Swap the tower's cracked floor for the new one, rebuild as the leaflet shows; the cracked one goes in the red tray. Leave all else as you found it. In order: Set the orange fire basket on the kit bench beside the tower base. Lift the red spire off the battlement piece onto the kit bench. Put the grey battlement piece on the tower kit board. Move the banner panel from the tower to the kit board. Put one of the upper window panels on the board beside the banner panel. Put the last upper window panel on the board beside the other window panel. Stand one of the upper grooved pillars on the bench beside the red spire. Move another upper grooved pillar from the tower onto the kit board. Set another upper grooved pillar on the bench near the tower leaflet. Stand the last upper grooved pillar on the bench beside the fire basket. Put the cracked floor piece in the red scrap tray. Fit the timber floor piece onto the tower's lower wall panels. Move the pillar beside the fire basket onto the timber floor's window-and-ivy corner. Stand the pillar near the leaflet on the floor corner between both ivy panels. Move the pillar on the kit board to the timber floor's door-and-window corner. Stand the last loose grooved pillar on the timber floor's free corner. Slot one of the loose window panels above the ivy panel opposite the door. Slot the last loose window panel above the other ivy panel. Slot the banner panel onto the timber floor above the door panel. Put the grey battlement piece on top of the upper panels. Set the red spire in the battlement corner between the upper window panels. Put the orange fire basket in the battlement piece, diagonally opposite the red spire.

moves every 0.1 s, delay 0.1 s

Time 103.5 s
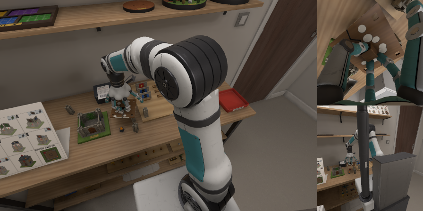C549 R460643374499600500495500400027t500480647i593470644m513518647r487518646l408470644e514536299 E482549

R563501513500514499500
R562501514501513499500
R559502513501512500500
R555502512500511500500
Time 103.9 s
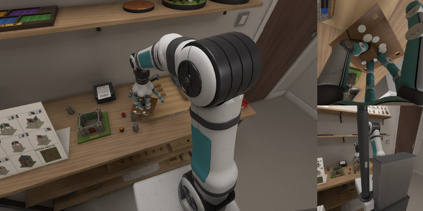C549 R486644380499600500475500403027t500480647i593470644m513518647r487518646l408470644e523534297 E482549

R552502511500511499500
R551502511500511499500
R556503512500511499500
R562504514500513499500
